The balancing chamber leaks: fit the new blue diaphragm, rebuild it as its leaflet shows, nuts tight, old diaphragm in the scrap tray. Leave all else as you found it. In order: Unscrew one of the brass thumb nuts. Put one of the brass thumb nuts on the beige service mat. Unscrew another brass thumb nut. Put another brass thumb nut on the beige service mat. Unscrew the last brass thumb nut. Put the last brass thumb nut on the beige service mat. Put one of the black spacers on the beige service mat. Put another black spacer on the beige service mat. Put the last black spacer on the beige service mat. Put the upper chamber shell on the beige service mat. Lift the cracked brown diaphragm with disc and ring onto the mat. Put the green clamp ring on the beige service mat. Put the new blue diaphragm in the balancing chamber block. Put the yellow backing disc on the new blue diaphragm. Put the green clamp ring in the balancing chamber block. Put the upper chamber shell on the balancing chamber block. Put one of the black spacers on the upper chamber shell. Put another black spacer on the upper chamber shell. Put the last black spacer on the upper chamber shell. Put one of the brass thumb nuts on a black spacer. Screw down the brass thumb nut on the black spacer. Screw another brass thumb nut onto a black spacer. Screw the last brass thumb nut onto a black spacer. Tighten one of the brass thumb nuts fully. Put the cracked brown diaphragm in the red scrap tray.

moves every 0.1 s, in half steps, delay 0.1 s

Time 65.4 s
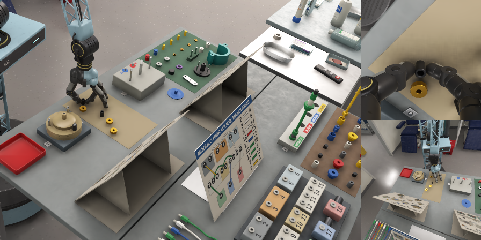C542 R446805595499600500598501520015t500480675i530598675m500517678r470595676e404630615

R500474500t500491501i500515491m500509500r500519489
R500450498t500494501i500520487m500506501r500520488
R499420496500498498500t500498501i500517488r500518488
R499402485500494500500i500512491r500511492
R500402457500482500500i500507494r500508494
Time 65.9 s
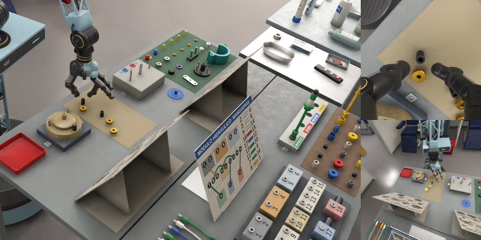C542 R446792594500600500598500521030t500472676i530619662m500526678r470619662e394625617

R503420425500470502500r500504496
R505446399500460502500i500503497
R506468384500454502500e505504468
R505484378500450502500i500503497r500501499
R505494378500450502500i500504496
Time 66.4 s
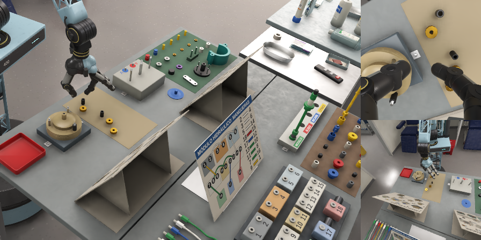C542 R447776571500600501585500552030t500473676i530622660m500526678r470624657e380620613

R503498378498452502500
R502500384498454500500
R502514408498464500500
R502530437498476500500
R503544470498488500500
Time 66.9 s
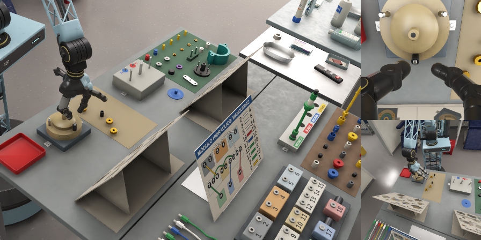C542 R447777542499600501558500581030t500473676i530622660m500526678r470624657e388625598

R502552492498496500500
R500554502
R500546502
R500526500
hold
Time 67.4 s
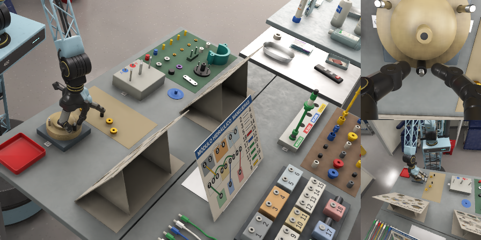C542 R448790540499600500555500583030t500473676i530622660m500526678r470624657e396630591

R498500502
hold
R500500500
hold
Rt500504500i500503497m500496500
R502502502t500505500m500495500
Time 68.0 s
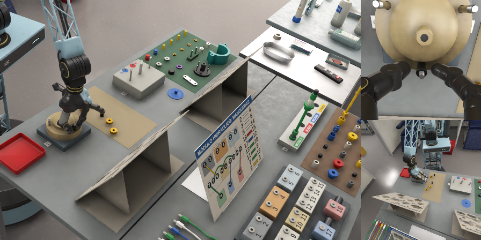C542 R448790540499600500555500583030t500473676i530622660m500526678r470624657e397630591

Rt500505500m500495500
Rt500505500m500495500
Rt500505500m500495500
Rt500505500m500495500
Rt500505500m500494500
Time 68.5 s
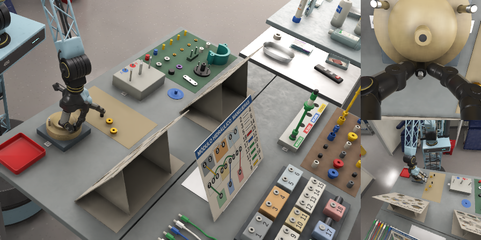C542 R448791540499600500555500583015t500480676i530621660m500518678r470624657e397631591

Rt500501499m500498499
Rt500507497i500502498m500489495r500497503
Rt500513494i500498502m500480490r500494505
Rt500517493i500494505m500474488r500493506
Ri500492506r500492506
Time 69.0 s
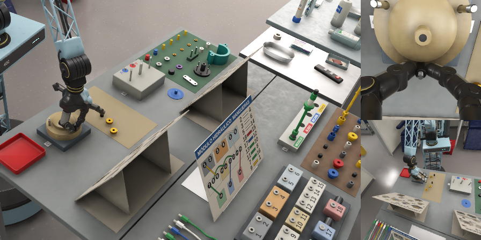C542 R448791540499600500555500583010t500482675i530619662m500516677r470621660e397631591

Ri500492506r500492506
R502488500i500494505m500476489r500492506
R502466500i500494504r500492505
R500446500i500496502r500492505
R500434502i500498501r500492505e466476531
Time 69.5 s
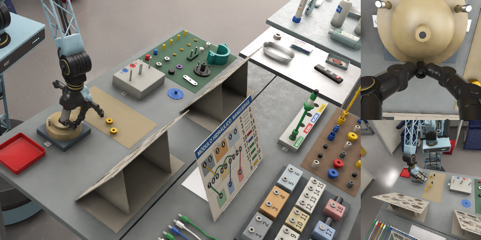C542 R448786540500600500555500583010t500482675i530608671m500515677r470609669e395629592

R509450523500510500500r500492505
R529486562500528500500r500492504
R542520594500540500500
R547536607500546500500r500495502
R546540611502548500500
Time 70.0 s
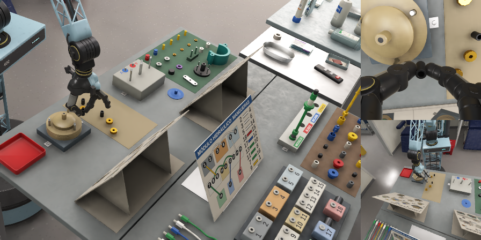C542 R454781555500600500572500569010t500482675i530603673m500515677r470598675e392626602

R548540612502550500500r500497501
R548544612500548500500
R546550611500548498500e552524559
R538554593502540498500e554528551
R528558566502528500500e552530534
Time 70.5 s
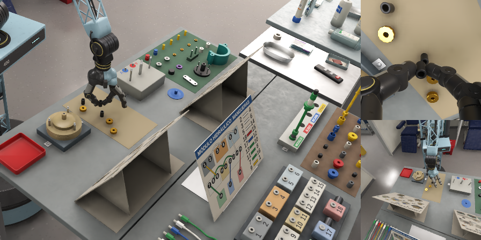C542 R467793584499600500595501531010t500482675i530603673m500515677r470594676e405630616

R516554537500516498500
R505548513500506498500
R500530502
R498514498
R500502500
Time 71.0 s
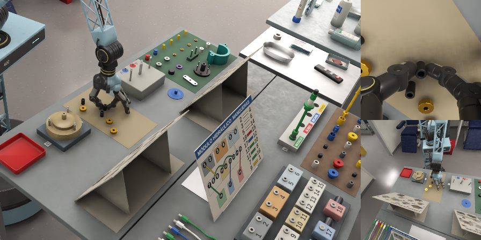C542 R470805591499600500598501520010t500482675i530603673m500515677r470594676e416637620

hold
hold
Rt500508497i500503499m500487495
R500498500t500501500i500501500m500499500
Rt500499500m500501500
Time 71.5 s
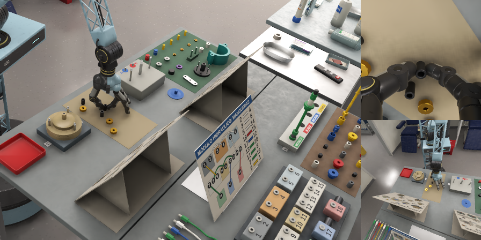C542 R470805591500600500598500521010t500482675i530604673m500516678r470594676e416637620

hold
Rt500499499m500500499
Rt500499500i500502499m500500499r500502499
Rt500495500i500505497m500504500r500506498
R500494500t500491500i500509494m500509500r500515492
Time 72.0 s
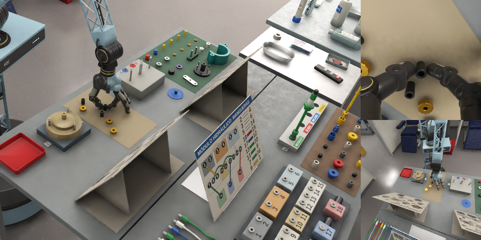C542 R470805591500600500598500521015t500480675i530603673m500518677r470595676e416637620

R500472500i500515489m500508500r500517491
R497446497t500495500i500511492m500504500r500516490
R487420485500494500500i500507494r500515490
R475408468500484500500i500510491r500512491
R454420440500470500500i500509492r500508493
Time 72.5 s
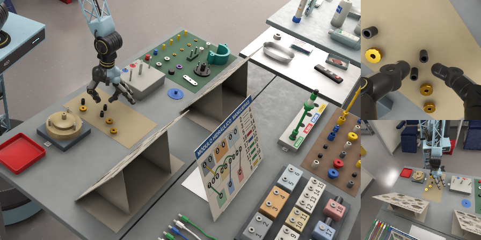C542 R469792589500600500597500524030t500472675i530615665m500526678r470618662e407632621

R437440418500458502500i500511490r500504496
R427456405500452502500i500509492r500502498
R424464403500450502500i500505496r500503497e445480463
R422466400500450502500i500505496r500503497e450484468
R424470401500450502500r500505496
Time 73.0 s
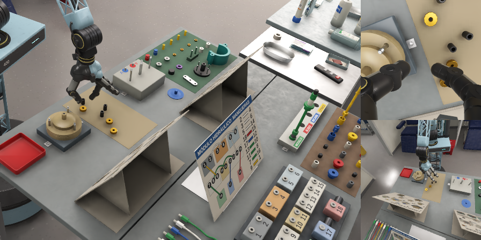C542 R451777566500600500579499561030t500472676i530622659m500525678r470621661e388623611

R429478408500454502500
R438492420498460502500r500505496
R464522453498476502500r500504496
R487550485r500502498
R500560498
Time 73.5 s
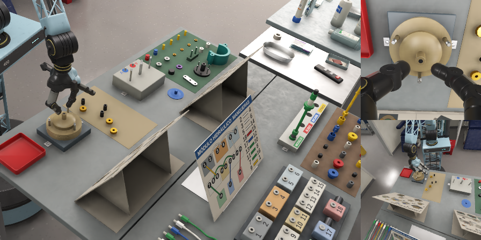C542 R436777548500600501555499584030t500472676i530623658m500525678r470624657e380621603

R502550500
R500528500
hold
hold
hold
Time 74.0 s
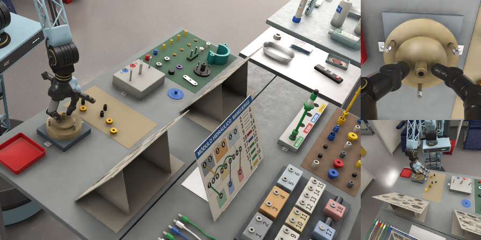C542 R436785548500600500555500583030t500472676i530623658m500525678r470625657e387624599

R500502502t500501500
Rt500504500m500496500
R500502502
Rt500504500
Rt500504500m500496500
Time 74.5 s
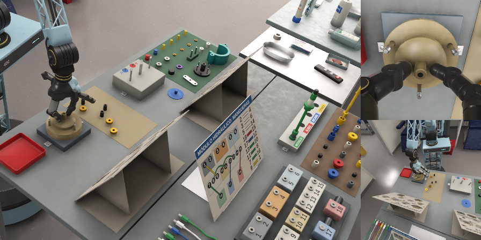C542 R436786548500600500555500583024t500475675i530623658m500522678r470625657e387624599

Rt500504500m500496500
Rt500504500
Rt500504500m500496500
Rt500499500m500496500
Rt500499500m500501500
Rt500513495i500499501m500481492r500496503
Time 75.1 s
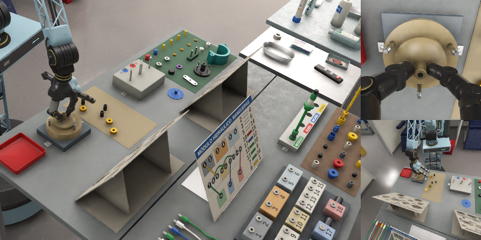C542 R436786548500600500555500583016t500479676i530623658m500518678r470625657e387624599

Rt500527487i500496503m500463479r500493506
Rt500536481i500492507m500451467r500493506
Rt500534481i500492507r500492506
Ri500492506r500492506
Rt500533482i500492506r500492506
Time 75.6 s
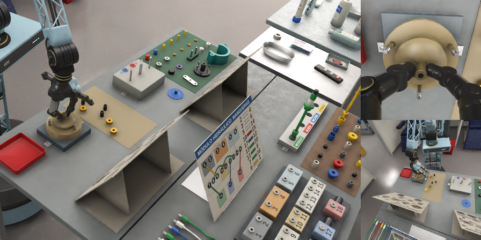C542 R436786548500600500555500583010t500482675i530616664m500516677r470616664e387624599

R500486500r500492505
R500464500i500499501r500492505
R500444500r500492505
R500432500i500499500r500492505
R517440506r500492504
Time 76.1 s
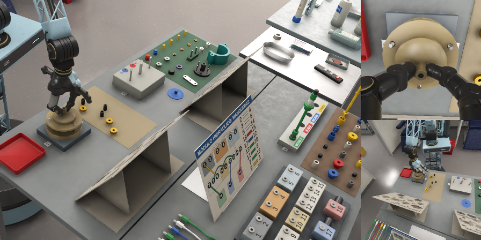C542 R436778548500600500555500583010t500482675i530608670m500516677r470604672e383622602

R545456518i500499501
R575482530i500495503
R602502540r500496501
R617514545i500498501r500497501e576526509
R620516548i500498501
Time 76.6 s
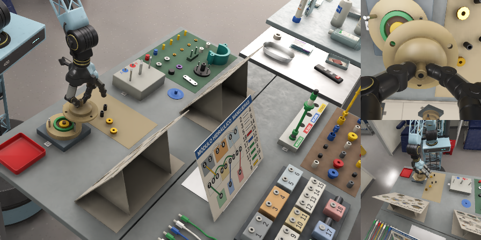C542 R454771555499600500555500583010t500482675i530603673m500516677r470595676e384622605

R620516550
R618516548
R620516548i500498501
R620516548
R611528546500498498500
